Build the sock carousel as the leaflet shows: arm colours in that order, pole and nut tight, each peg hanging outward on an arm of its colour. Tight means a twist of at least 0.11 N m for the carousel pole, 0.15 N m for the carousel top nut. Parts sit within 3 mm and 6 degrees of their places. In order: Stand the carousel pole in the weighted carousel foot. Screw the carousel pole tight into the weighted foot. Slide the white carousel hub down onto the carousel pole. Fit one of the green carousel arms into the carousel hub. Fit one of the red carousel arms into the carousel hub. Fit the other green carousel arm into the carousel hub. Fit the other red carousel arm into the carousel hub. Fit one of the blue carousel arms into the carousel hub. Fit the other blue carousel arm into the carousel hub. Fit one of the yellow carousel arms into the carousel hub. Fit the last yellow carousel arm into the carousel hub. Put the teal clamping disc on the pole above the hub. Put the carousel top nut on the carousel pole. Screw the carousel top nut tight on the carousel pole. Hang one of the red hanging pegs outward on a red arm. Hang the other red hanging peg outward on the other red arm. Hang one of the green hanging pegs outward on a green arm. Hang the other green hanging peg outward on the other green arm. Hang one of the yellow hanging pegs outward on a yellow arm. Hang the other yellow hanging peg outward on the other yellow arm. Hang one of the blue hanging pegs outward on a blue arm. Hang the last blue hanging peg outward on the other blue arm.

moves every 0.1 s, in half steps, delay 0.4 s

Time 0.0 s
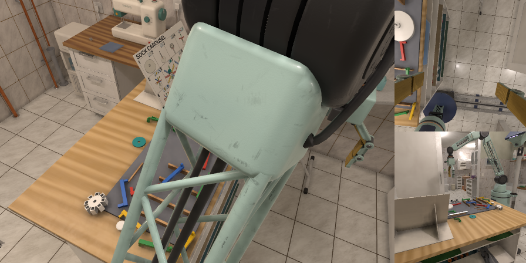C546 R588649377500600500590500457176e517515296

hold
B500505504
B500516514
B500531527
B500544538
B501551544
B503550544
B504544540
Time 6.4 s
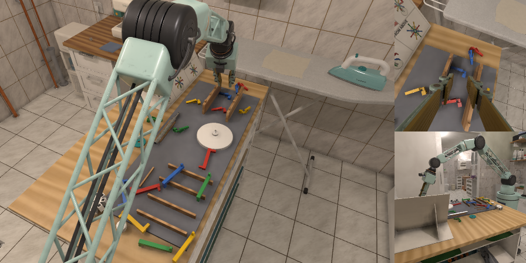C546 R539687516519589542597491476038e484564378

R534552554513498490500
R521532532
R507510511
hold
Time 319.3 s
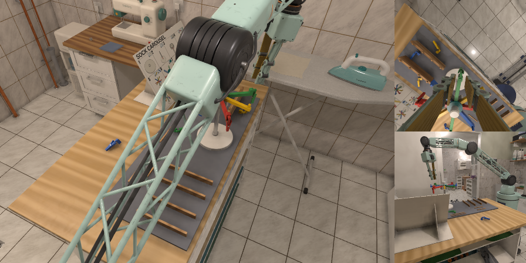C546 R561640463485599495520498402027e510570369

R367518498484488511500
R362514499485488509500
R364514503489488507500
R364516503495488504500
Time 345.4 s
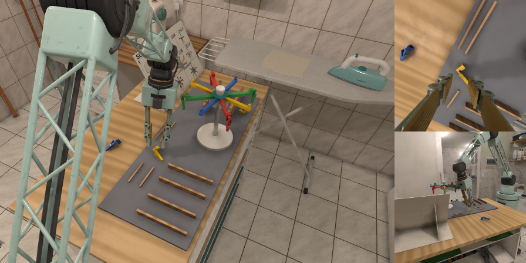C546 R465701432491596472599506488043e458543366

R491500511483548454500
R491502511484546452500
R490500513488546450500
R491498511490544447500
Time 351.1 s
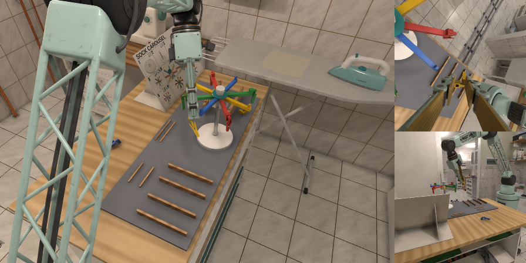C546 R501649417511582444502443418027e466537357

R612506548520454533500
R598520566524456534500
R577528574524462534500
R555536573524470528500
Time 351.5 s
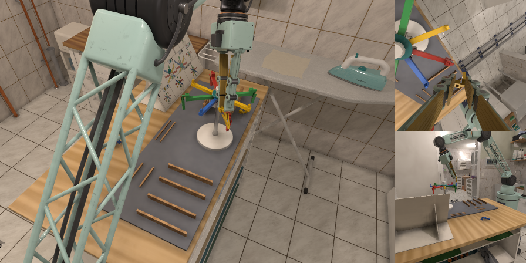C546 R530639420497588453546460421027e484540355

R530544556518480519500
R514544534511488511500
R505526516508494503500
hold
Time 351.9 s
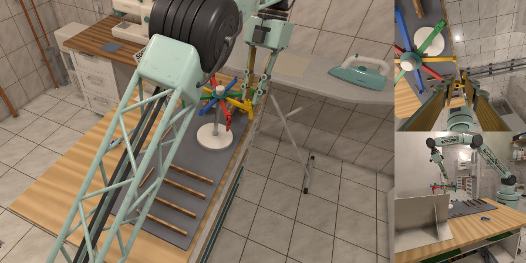C546 R550641431487592464574485434027e502555361

hold
R500502500
hold
R499504502501502498500
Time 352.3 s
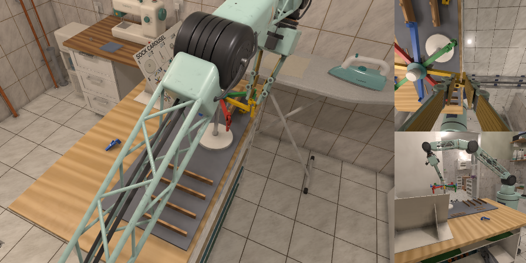C546 R556649441478593471583502445027e509566366

R499506502
R500510500
R500512500501500498500
R500512500
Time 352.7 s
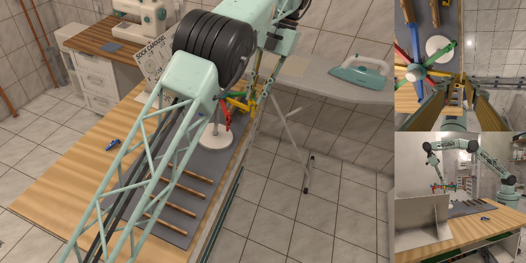C546 R556649441479594473583502445027e509564365

R500510500
R502510501
R500510500
R500512500
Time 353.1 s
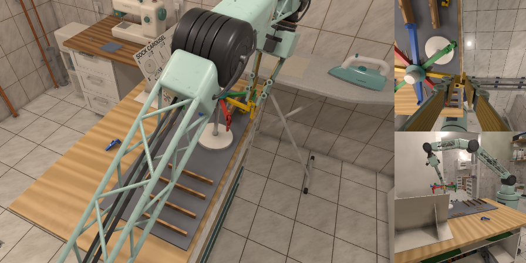C546 R556651441480594473583502444027e508563365

R500510500
R500506500
hold
hold
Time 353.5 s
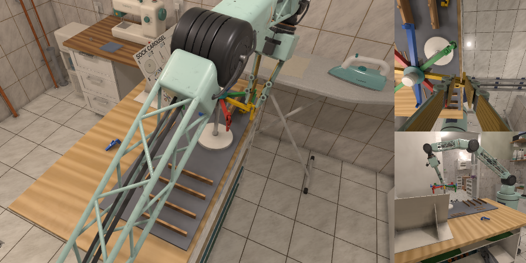C546 R556653441480594474583502444027e508563365

R500502500500500500515
R500502500500500500513
hold
hold
hold
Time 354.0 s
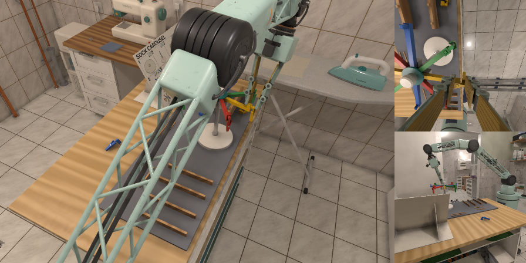C546 R556654441480594474583502444027e508563365

hold
R509466525504500495500
R518438552507500491500
R517442579511500483500
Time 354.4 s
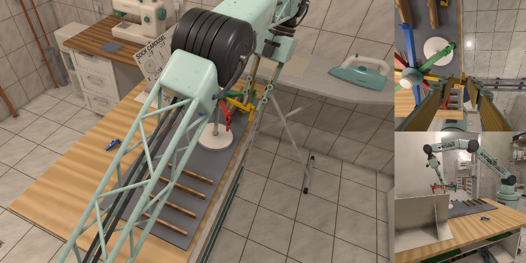C546 R556655441480594473583502444040e508563365

R515468592514500478500
R505486565509500485500
R504496524
R502502504
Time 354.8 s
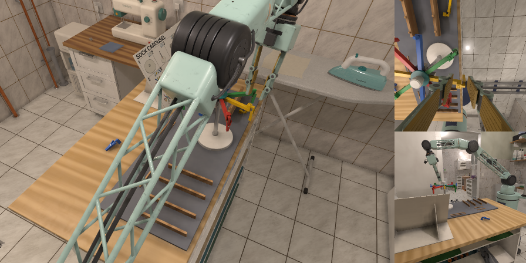C546 R558646448485596477583500444040e508566367

hold
hold
hold
R506522551507500491481
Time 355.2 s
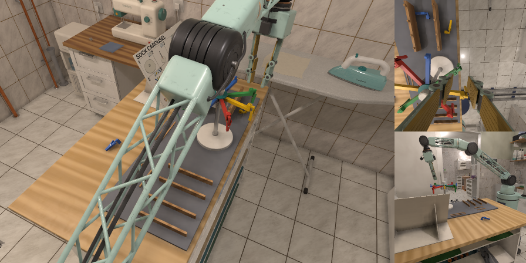C546 R560643459493598482583495444040e506572373

R513548598512500481500
R513582611510500480500
R513596591506500482500
R512606583509500485500
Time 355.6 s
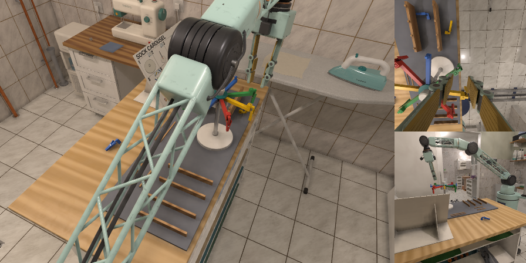C546 R560643460494598483583496444040e506571373

R510614579508500486500
R509616570507500488500
R509618567506500489500
R510610559507500491500
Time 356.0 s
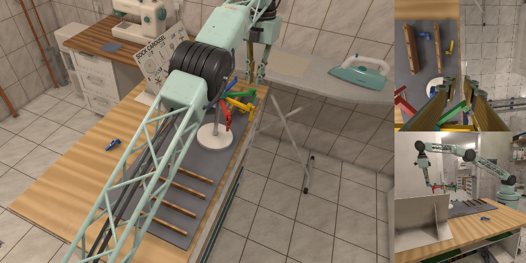C546 R562657479505599488582489443021e504589386

R510604553507498491500
R509590537
R510576526505500496500
R509546512
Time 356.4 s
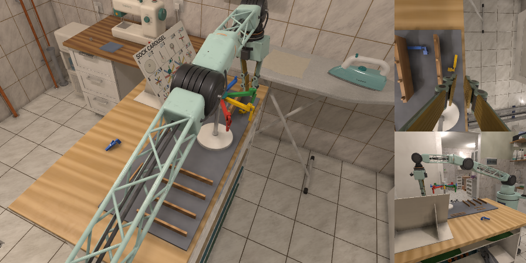C546 R563685495512599491580484443021e503611396

R504512505504500498500
hold
R503498502
hold
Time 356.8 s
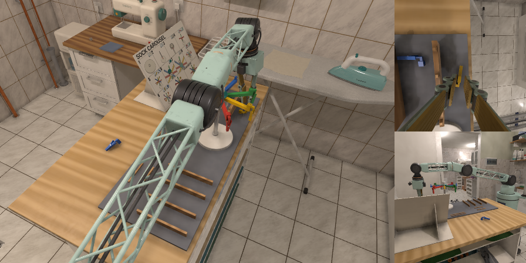C546 R565704501515599492580483442021e503626400

hold
R504520501
R507540501
R508546499
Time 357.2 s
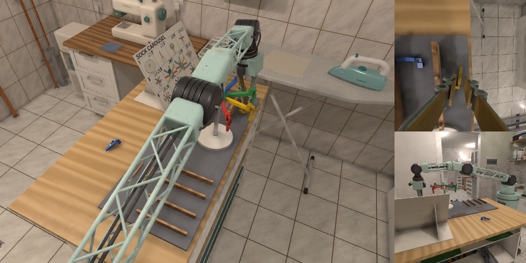C546 R565704502516598494580483442021e503624400

R504532498
R503514500
hold
hold
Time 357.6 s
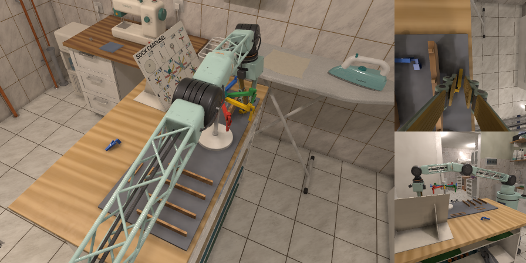C546 R566710502516599494580483442021e503625400

hold
R500500503501500498479
hold
R500500500500500500500
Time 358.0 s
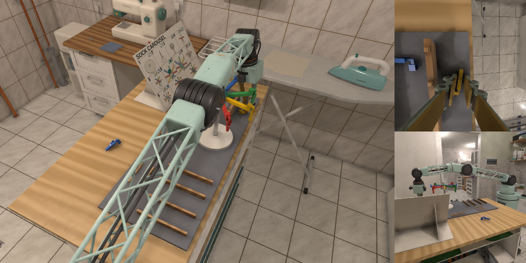C546 R567713502516599494580483442021e504625400

hold
R498500499
hold
hold
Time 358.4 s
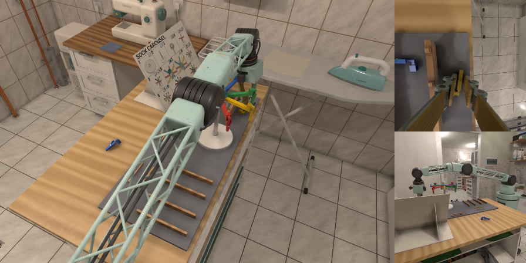C546 R567712502517598494580483442021e503624399

hold
R500454503
R499408504503500500500
R494380505507498501500
R487382507512498501500
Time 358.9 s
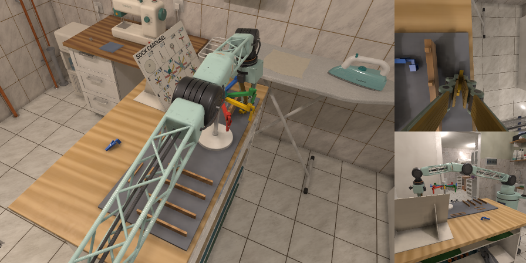C546 R567712502517598494580483442009e503624399

R464384510512500501500
R439386513510500503500
R408412515506500505500
R383448513504502505500
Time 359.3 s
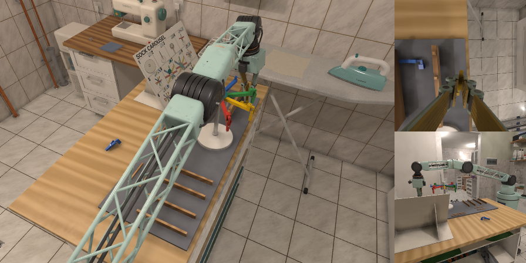C546 R566696503517599497580485442009e503617398

R367488511499504507500
R365516507495504506500
R368540501492506504500
R371550494492508501500
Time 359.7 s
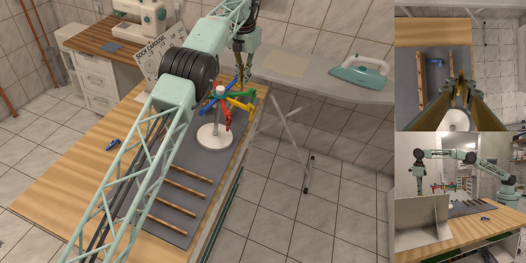C546 R554673505515599505580491441009e495595393

R374556486491508498500
R376554480492510494500
R377546466496518489500
R378532451501526486500
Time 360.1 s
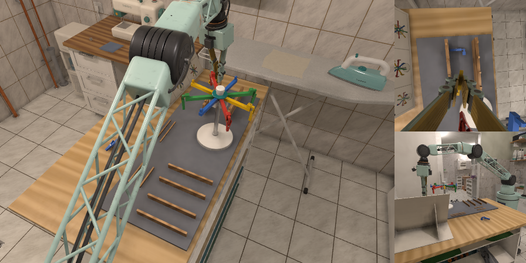C546 R528674507513599503579492439009e479583392

R378514439505538491500
R380506433506550499500
R383514432501554508500
R382530437493552515500
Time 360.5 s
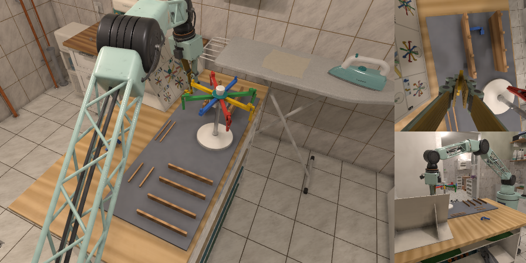C546 R498688502519598496571484432009e462576392

R390542446487546517500
R401540451485540516500
R429530465487528513500
R456522479493516509500
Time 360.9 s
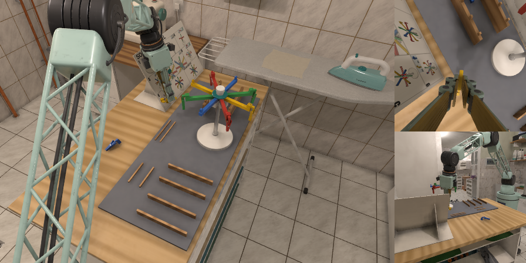C546 R471691488522597495543486411009e446561384

R482512494495508506500
R496504499
hold
R502500501500500503500
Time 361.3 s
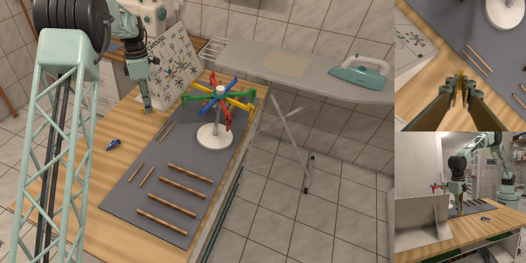C546 R450699477512598484518482403009e439563386

hold
hold
R504518495
R505538491
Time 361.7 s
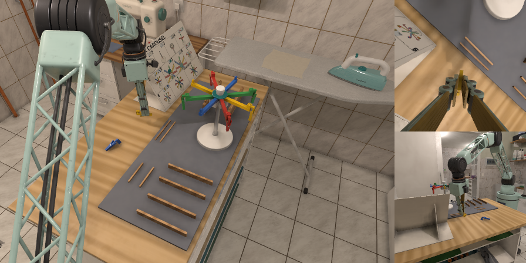C546 R448701476508598481515480403009e439564387

R506556489
R503558490
R502538494
R501512498
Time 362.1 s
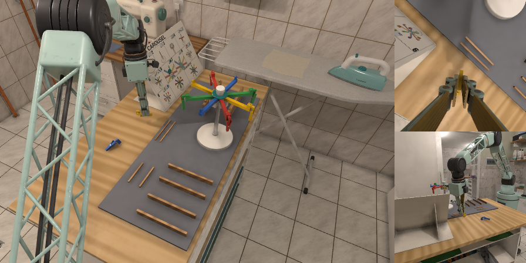C546 R448702476508598481515480403009e440565387

hold
hold
hold
R500504500
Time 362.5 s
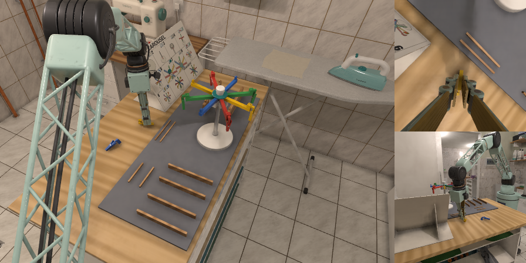C546 R449713474508598481515480403009e440568390

R498510499
R498512499503502500500
R500510500
hold
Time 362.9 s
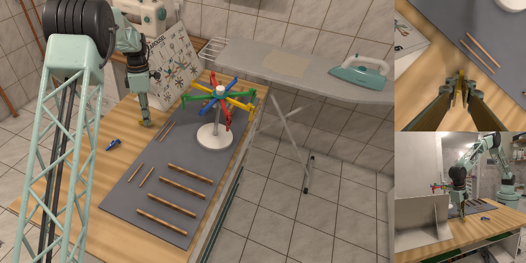C546 R449713474508598481515480403009e440568389

hold
R500502500500500500514
R500502500500500500513
hold
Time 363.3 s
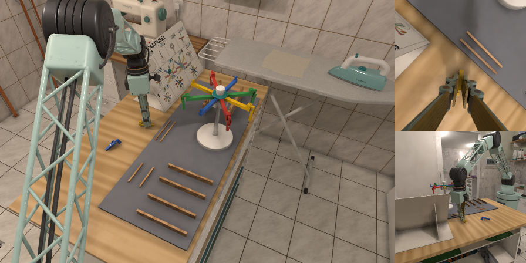C546 R449715474507598483514482403009e440568389

hold
hold
hold
hold
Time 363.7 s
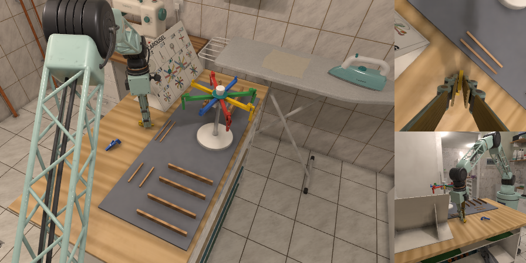C546 R449715474507598483514482403021e440568389

hold
R495466506498490499500
R490438510497480498500
R485446506495464496500
R488480503492454494500
R492496501492468494500
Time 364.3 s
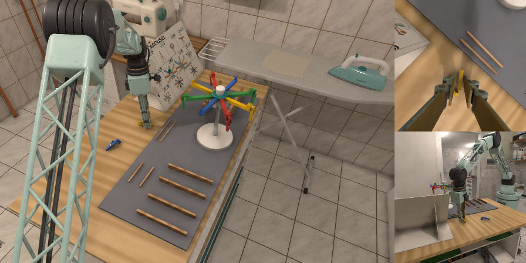C546 R449715474508598482515481403022e440568389

hold
hold
R500502500500500500500
R497502500500494500521
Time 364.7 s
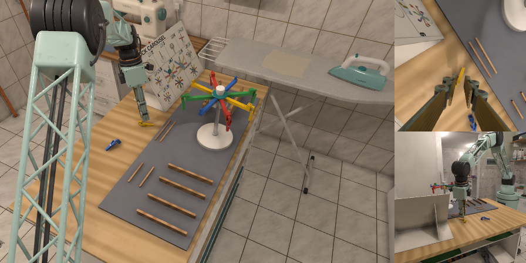C546 R446706475515597482540477411022e436565387

R493502499492472497500
R487500497486448495500
R480504500483436492500
R481502498480432490500
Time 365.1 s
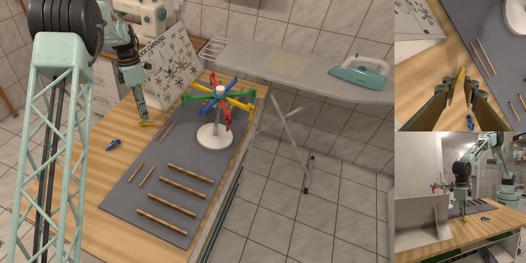C546 R446706475516597481542476412022e434566388

R482504501479434488500
R483504499477436490500
R481502498475436490500
R481502498471438488500
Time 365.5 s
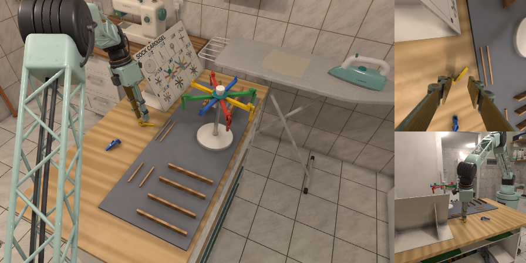C546 R443706475527594480571467438043e429568389

R480502500471438488500
R482502501470438487500
R483502499468440486500
R481504498465442486500
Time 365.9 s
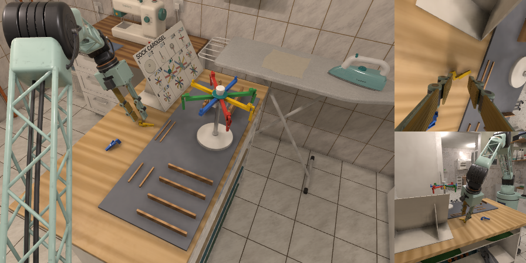C546 R439707475543588481588455485043e419571390

R482502497463444486500
R481502498461446485500
R482504501461446482500
R480502500461446482500
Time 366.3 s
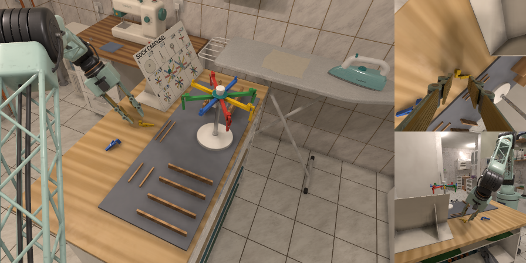C546 R435707475558580485578450537043e409575391

R481500498458448483500
R481502498456450481500
R483504499455454480500
R483502499455454480500
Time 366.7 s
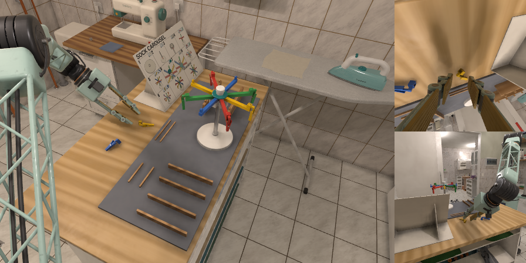C546 R431708474572569490549461578043e399580391

R484502501456458479500
R487502497460464479500
R504512501471474485500
R524514501483484489500
